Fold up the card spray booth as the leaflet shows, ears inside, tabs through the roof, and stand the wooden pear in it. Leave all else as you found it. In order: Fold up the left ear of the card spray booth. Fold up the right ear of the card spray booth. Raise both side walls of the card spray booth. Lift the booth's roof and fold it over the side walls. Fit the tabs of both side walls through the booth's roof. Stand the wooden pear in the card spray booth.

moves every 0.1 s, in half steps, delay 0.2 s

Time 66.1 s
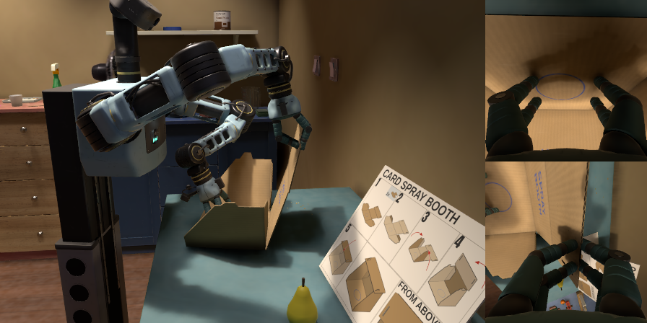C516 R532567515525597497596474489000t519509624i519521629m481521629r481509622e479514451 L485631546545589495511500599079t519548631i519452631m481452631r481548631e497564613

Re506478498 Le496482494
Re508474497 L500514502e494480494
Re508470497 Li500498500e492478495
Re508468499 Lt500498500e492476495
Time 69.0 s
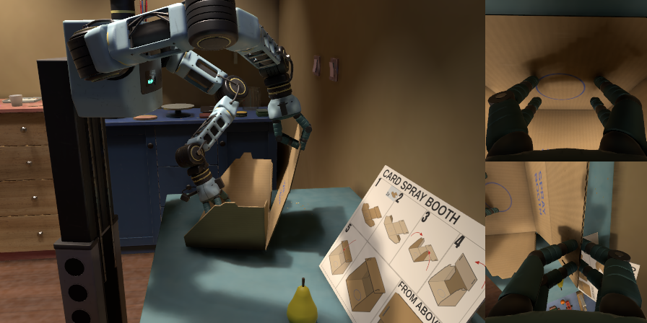C516 R532567515525597497596474489000t519509624i519521629m481521629r481509622e483491453 L485631545545589495511500599079t519548631i519453631m481452631r481548631e489543607

R528498498 L526512500 B488500500
R532498498 L530512500 B487500500
R534498497 L532512500 B485500500
R536498497 L534512499 B485500500
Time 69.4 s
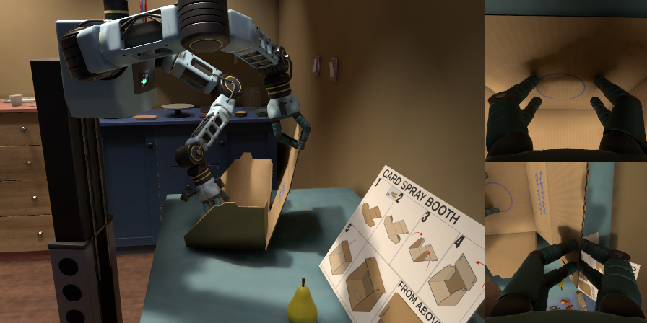C516 R532567515525597497596475489000t519509624i519521629m481521629r481509622e479492454 L485631545545589495511500599079t519548631i519453631m481452631r481548631e484542608

R536498497 L536512499t501499500 B484500500
R538498497r500519484 L538512499i500497500 B484500500
R540500497 L538512499e508490493 B484500500
R540500497 L538510499i500497500 B484500500
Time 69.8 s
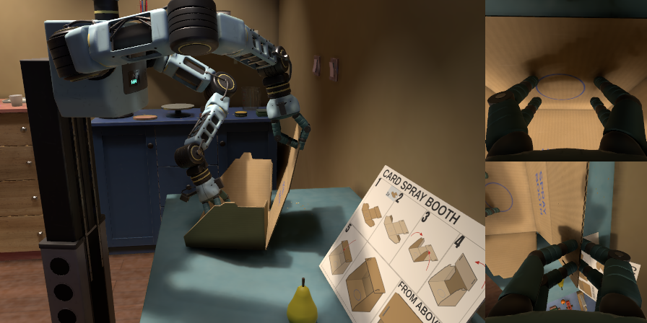C516 R531567515525597497596475489000t519509624i519521629m481521629r481509622e473494457 L485631545545589495511500599080t518548631i519452631m481452631r481548631e479540609

R540500497e508506523 L536510499 B484500500
R538500497 L536510499t501500500 B485500500
R534500497 L532510500 B486500500
R532500498 L530510498 B487500500
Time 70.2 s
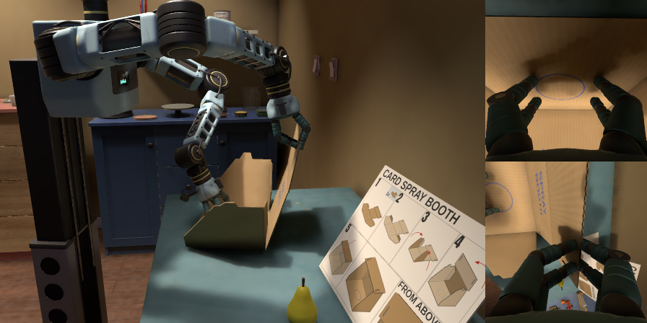C516 R531567515525597497596475489000t519509624i519521629m481521629r481509622e468495461 L485631546545589495511500599080t518547631i519451631m481452631r481548631e473538609

R528500498 L528510498 B489500500
R524500498 L524510498i500498501 B491500500
R522500498 L520510498 B492500500
R518500499 L518510501i500498501 B494500500
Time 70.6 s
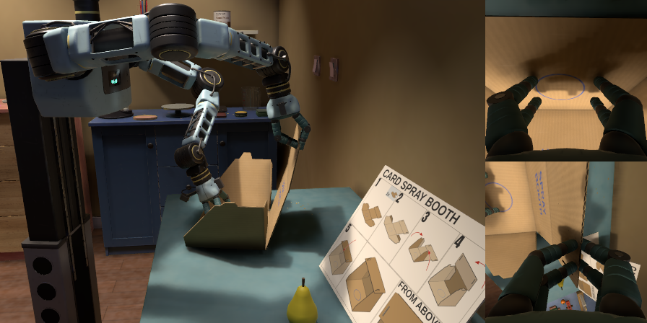C516 R531567515525597497596474489000t519509624i519521629m481521629r481509622e464497465 L485631545545589495511500599080t518548631i519452631m481452631r481548631e469537609

R512498499i500467482r500518485 L512510501 B496500500
R508498499 L508510501t501500500
hold
hold
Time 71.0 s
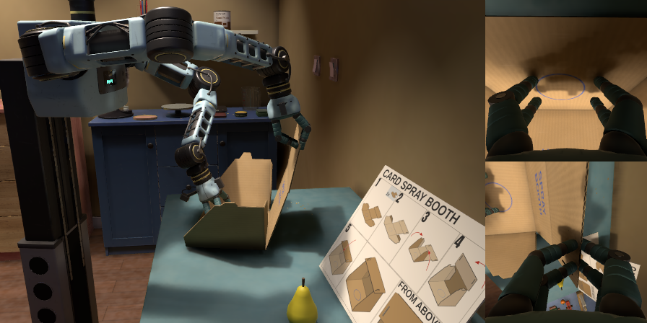C516 R532567515525597497596474489000t519509624i519521629m481521629r481509622e463498467 L485631545545589494512500599080t519548631i519452631m481452631r481548631e467536609

hold
R500498500
hold
Li500499500
hold
Lt500501501
hold
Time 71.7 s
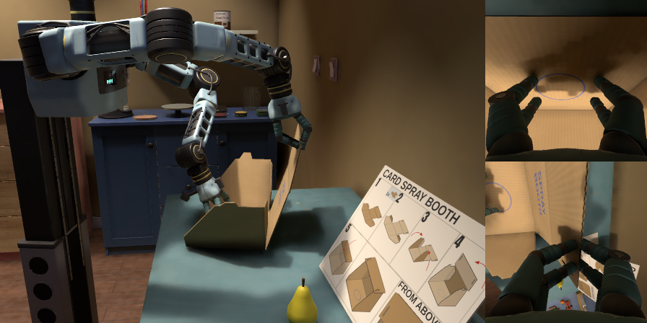C516 R532567515525597497596474489000t519509624i519521629m481521629r481509622e463498467 L485631545544589495512500599080t519548631i519452631m481452631r481548631e467536609

hold
hold
R492500501 L500500500500500500500
R456500505500500494500 Lt500501500
R412500509499500488500
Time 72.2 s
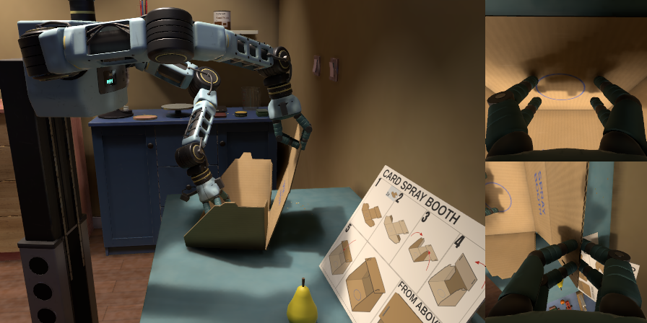C516 R532567515525597497596474489000t519509624i519521629m481521629r481509622e463498467 L485631545544589495512500599080t519548632i519452631m481452631r481548631e467536609

R385508513499500482500r500517486
R377522514498500480500e478468452
R379538513498500480500i500468483r500521480
R383552513498500480500 Lt500500499i500500501
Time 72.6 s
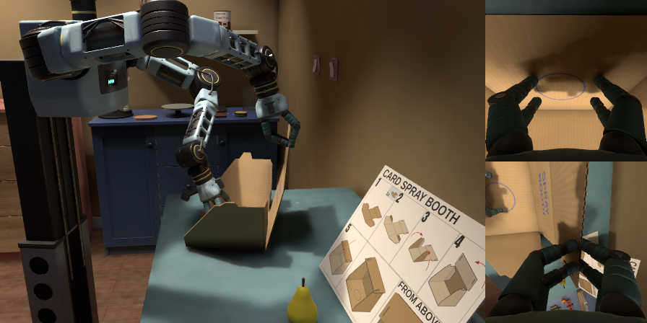C516 R520565517534594496593466489000t519510624i519521629m481521629r481510622e459492457 L485631545544590495512500599081t519548631i519451631m481452631r481548631e467536609

R389562513498500478500 Li500501500
R393566512498500474500r500523477 Lt500498500i500504500m500504501r500496500
R398570510496500468500t500517485i500468484r500524475 Lt500499501i500502500m500500501r500500499
R408570509495500466500e523538542 Lr500501500
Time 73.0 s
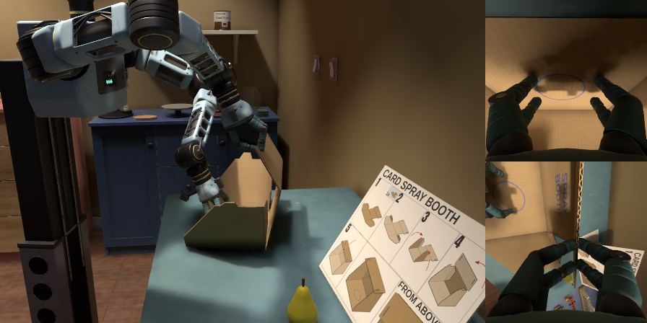C516 R502572519548588494587452490000t519508625i519521629m481521629r481508624e458491456 L485631545544590495512500599082t519548631i519451631m481452631r481548631e467536609

R428564508497500466500t500519483i500469485m500469485r500527472e524544552 Li500501500m500498500
R446556506498498472500 Lt500501500
R466540505499498482500 Lt500501499
Ri500470486m500470486r500528470
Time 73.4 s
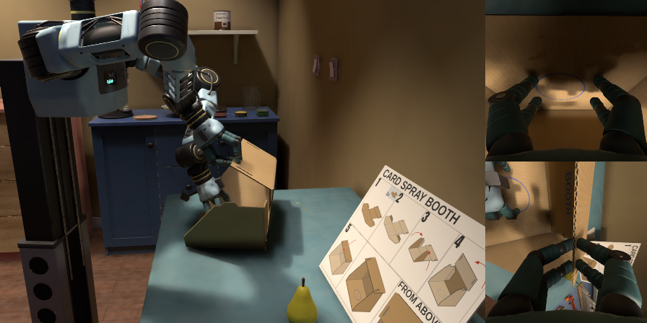C516 R489582520565576492575435491000t519506626i519521628m481521628r481506625e462498463 L485631545544590495512500599079t519547632i519452631m481452631r481548631e467536609

hold
hold
hold
Rt500521481r500529468
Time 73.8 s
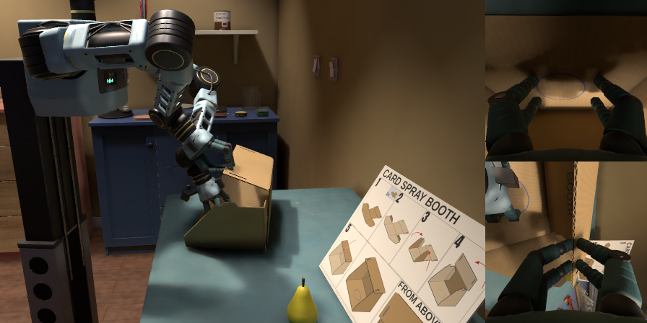C516 R487585520570571491570429492000t519506626i519521628m481521628r481505625e463500466 L485631545544590495512500599080t519548631i519452631m481452631r481548631e467536609

R498504500
L494496504498500500500
L470480528490504503500
L442460553480510506500
R496504500500500504500 L423446572473512508500e465466637
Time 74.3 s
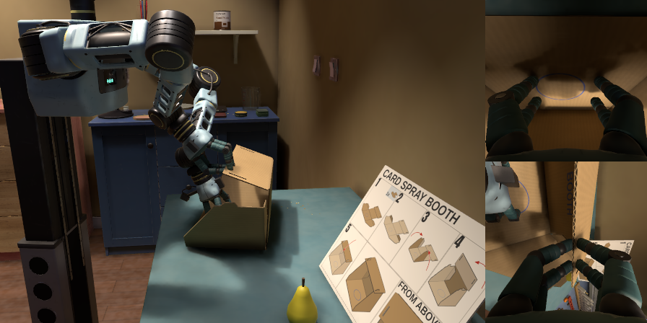C516 R487585520570571492570429492000t519506626i519521628m481521628r481505625e463500466 L484630546544590493512501599080t519548631i519452631m481452631r481548631e467536611

Ri500471487m500471487r500529467 L420438580469514510500e438464657
L428434582467514515500e412458663
L442432581467514519500e398444652
L458432580468514525500e385432639
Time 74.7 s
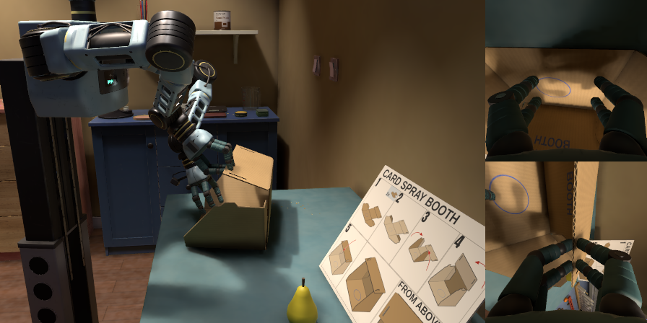C516 R487585520570571491570429492000t519506626i519521628m481521628r481506625e463501466 L472621559537590476519518596080t519548631i519452631m481452631r481548631e459530635

Rr500530466 L472432580466514527500e377426618
L486432579466512529500e375426598
L500432580466510527500e378436576
L516434579466506525500e382456555
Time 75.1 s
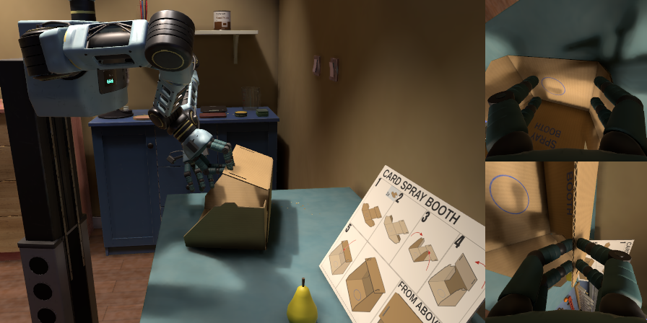C516 R487585520570571491570429492000t519506626i519521628m481521628r481506625e463500466 L466610572521588458522537590080t519548631i519452631m481452631r481548631e440518656

Rt500522480r500530464 L528434582466504523500
L539436583466504521500
L555438582464506523500
L572444575462506523500
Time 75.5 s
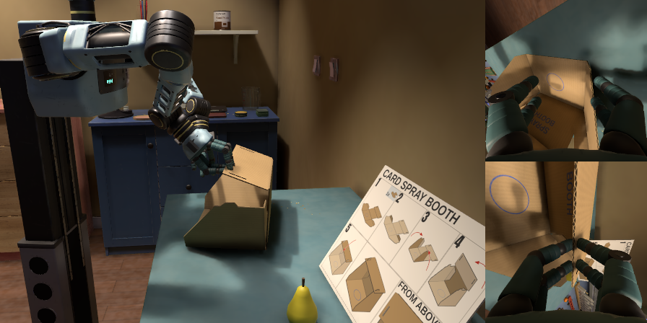C516 R487585520570571491570429492000t519506626i519521628m481521628r481506625e463501466 L469600586507582443518555581080t519548631i519452631m481452631r481548631e422512664

L595454563462504523500
L614466545466502521500
Ri500471488m500471488r500530463 L628476524469502518500
L633484504475500512500
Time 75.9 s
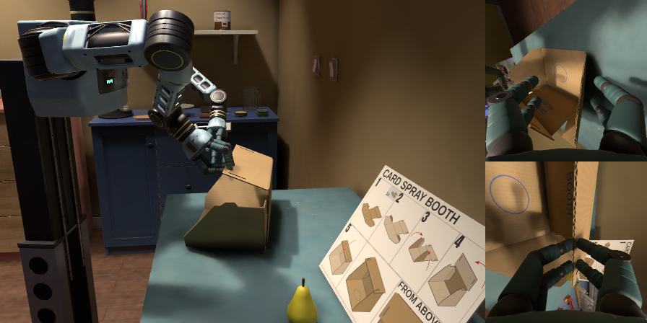C516 R487585520570571491570429492000t519506626i519521628m481521628r481506625e463500466 L482593597495569428511572568080t519548631i519452631m481452631r481548631e427512663

L635488485481500508500
L617494477486498503500e589548437
L577496480492498501500
hold
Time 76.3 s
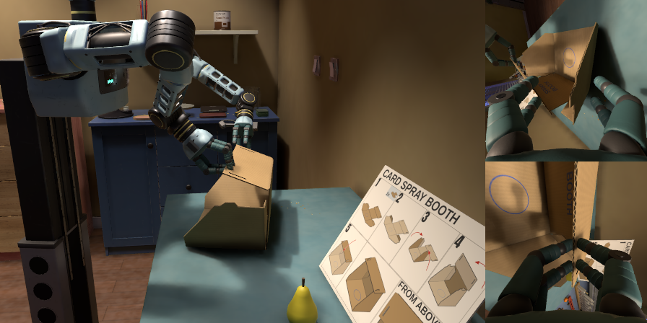C516 R487585520570571491570429492000t519506626i519521628m481521628r481506625e463500466 L504590596490559420507581558080t519548631i519452631m481452631r481548631e445518653

R496504500t500522479i500472489r500530462
hold
hold
hold
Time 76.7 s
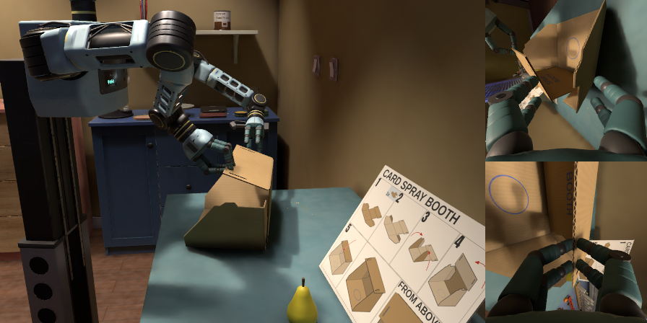C516 R487585521570571491570429492000t519506626i519521628m481521629r481506625e463501466 L508590595490557419506582557080t519548631i519452631m481452631r481548631e448520650

Rr500531461
L498500498
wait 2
R494508500500500500500 L494498470
R490512501500500498500 L491496442e496516498
R490512501500498498500t500523478m500472489r500531459 L488494421e498520496
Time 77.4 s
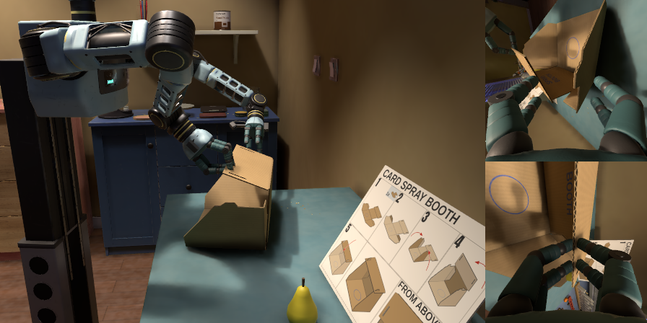C516 R487585521570571491570429492000t519506626i519521628m481521629r481506625e463501466 L508590595491558419506582557080t519548631i519452631m481452631r481548631e448520650

R492508501500498500500 L487492415
R494506500 L487492417
L490492421
L491496431498500500500
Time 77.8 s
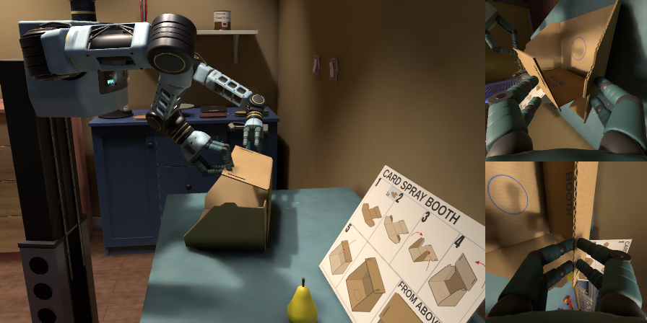C516 R486586521573568491568427492000t519507626i519521628m481522629r481506624e463502467 L507590583490558419506582557080t519548631i519452631m481452631r481548631e448523650

L491496442
L493498462
hold
hold
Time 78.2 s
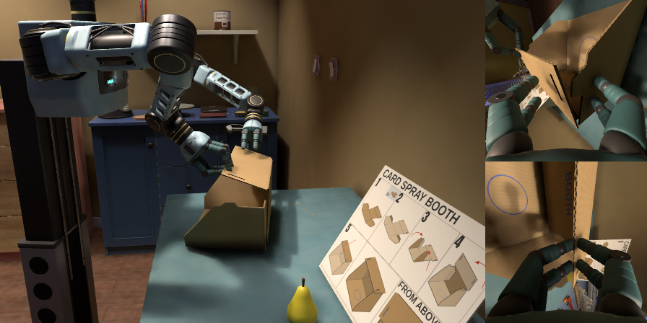C516 R486586521573568491567427492000t519507626i519521628m481522629r481506624e463502467 L505589572490557419506582557080t519548631i519452631m481452631r481548631e449524648

Rt500523477i500472490r500531458 Lr500499499
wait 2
L498498502
L498500502
R494512500500500500500 L498506502r500500501
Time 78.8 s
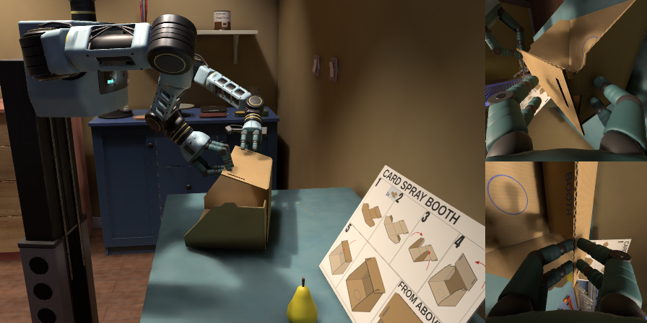C516 R486586521573568491567427492000t518507626i519522629m481522629r481506624e463502467 L505589570490557418506582557080t519548631i519452631m481452631r481548630e449524648

R492520501498500494500m500472490r500531457 L498516502
R490526501497500488500 L498524500
R490528501497498488500e503538518 L500528500e501510492
R490522501499498492500 L500526498e509514487
